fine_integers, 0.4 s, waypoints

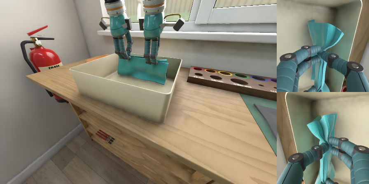R 558 140 111, 35 1 -94, -94 -1 -35, 0, tips 0 3 141, 12 19 145, -12 20 146. L 559 261 111, 34 0 -94, 94 -1 34, 0, tips 0 4 141, 12 -12 145, -12 -12 145. Base. Head 25 35. Camera 188 37 211, 74 35 -57, 42 -91 0
55848,13958,11053,-20403,20159,-3570,0,0,330,14120,1152,1861,14517,-1151,2007,14574,55926,26135,11080,20414,20203,3557,0,0,426,14145,1151,-1207,14531,-1151,-1180,14517,0,0,0,4358,6110

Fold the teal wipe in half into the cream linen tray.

54160,13914,9716,-20402,20157,-3576,0,0,2548,12497,1151,-274,13625,-1151,-304,13651,54267,26200,9788,20389,20222,3561,0,0,-1730,12766,1152,996,13431,-1152,901,13493,-5,18,-1,4332,6107
